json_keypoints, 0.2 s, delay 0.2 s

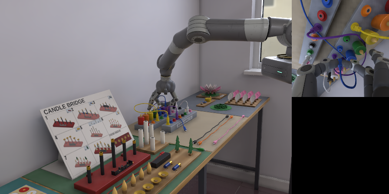R 520 -534 100, -1 -27 -96, 98 -20 5, 5, tips 0 -16 157, 30 95 176, 0 13 159, -30 95 176. Base. Camera 798 1182 570, -9 -97 -23, -99 10 -4
{"arm": {"points": [521.6, -501.6, 215.2, 508.1, -531.1, 99.0, 532.8, -536.2, 100.2], "thumb": [0.0, -16.0, 157.3], "index": [30.3, 95.2, 176.2], "middle": [0.0, 12.6, 159.1], "ring": [-30.3, 95.4, 176.1]}, "base": [0.0, 0.0, 0.000]}

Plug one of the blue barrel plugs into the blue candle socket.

{"arm": {"points": [521.4, -501.6, 198.9, 511.1, -531.9, 82.8, 530.7, -535.8, 83.8], "thumb": [0.0, 2.6, 145.3], "index": [30.3, 95.1, 176.2], "middle": [0.0, -16.7, 138.1], "ring": [-30.3, 96.0, 175.8]}}
